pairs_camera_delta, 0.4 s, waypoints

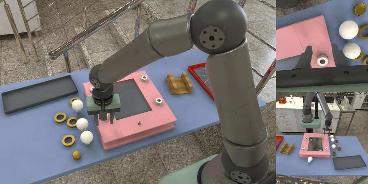R -127 109 801, -8 70 71, -97 9 -20, 44. Base. Camera 1626, 8 -70 -71

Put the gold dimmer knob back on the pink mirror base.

position x=-85 y=+56 z=-60 rotation rx=-0.4 ry=+3.0 rz=+3.0 | base forward=+0 left=+0 turn_left=+0.0
